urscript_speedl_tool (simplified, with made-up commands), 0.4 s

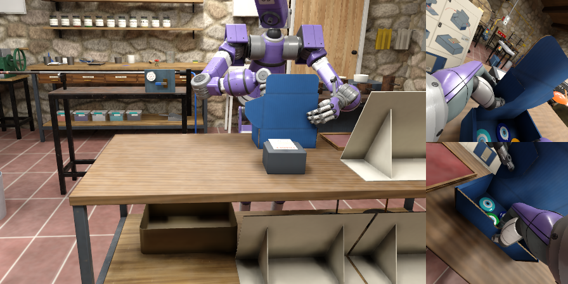R 263 375 1425, 0 99 12, 27 12 -96, 0, tips 15 40 123, 19 53 126, 4 51 124, -13 47 120. L 366 281 1284, -92 37 -9, -10 0 100, 5, tips 15 -25 124, 21 -45 124, 4 -45 125, -12 -47 121. Base. Camera 416, 0 29 96, 100 -1 0

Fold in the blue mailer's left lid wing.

right: speedl(in_tool([0.000, 0.000, 0.000, 0.00, 0.00, 0.00]), a=5)
right: rq_move(255)
right: set_thumb([0.000, 0.000, 0.000])
right: set_index([0.000, 0.000, 0.000])
right: set_middle([0.000, 0.000, 0.000])
right: set_ring([0.001, -0.003, -0.002])
left: speedl(in_tool([-0.003, 0.000, 0.004, 0.00, 0.00, 0.00]), a=5)
left: rq_move(244)
left: set_thumb([-0.003, 0.005, 0.001])
left: set_index([0.000, -0.002, 0.001])
left: set_middle([0.000, 0.000, 0.000])
left: set_ring([0.000, 0.000, 0.000])
set_base([0.000, 0.000, 0.000])
